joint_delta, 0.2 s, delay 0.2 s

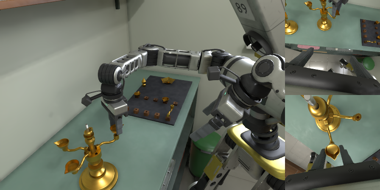R joints 96 33 -86 82 -87 97 36, 514 -163 209, 2 -1 -100, 23 -97 1, 41. L joints 115 46 -76 137 -81 74 -132, 313 47 326, 37 -44 -82, -76 -65 0, 110. Torso joints 417. Base. Camera 593 381 665, -27 -81 -52, -94 34 -3

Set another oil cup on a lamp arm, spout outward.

R491499496501493490501490 B500500500
